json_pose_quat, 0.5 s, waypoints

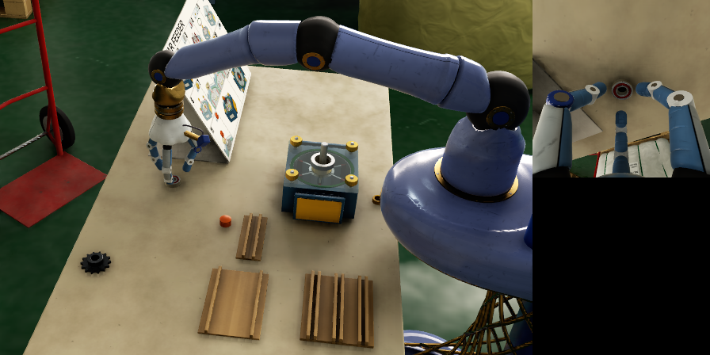R 689 41 37, 0 0 -100, 72 69 0, 47, tips 0 -32 147, 27 16 146, -28 16 147. Base. Camera 149 1162 980, 22 -76 -61, -95 -31 4
{"arm": {"position": [0.689, 0.041, 0.037], "rotation": [0.001, -0.392, -0.920, 0.000], "gripper": 0.047, "thumb": [0.000, -0.032, 0.147], "index": [0.027, 0.016, 0.146], "middle": [-0.028, 0.016, 0.147]}, "base": [0.000, 0.000, 0.000]}

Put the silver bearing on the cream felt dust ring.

{"arm": {"position": [0.689, 0.042, 0.012], "gripper": 0.048, "index": [0.027, 0.016, 0.147]}}
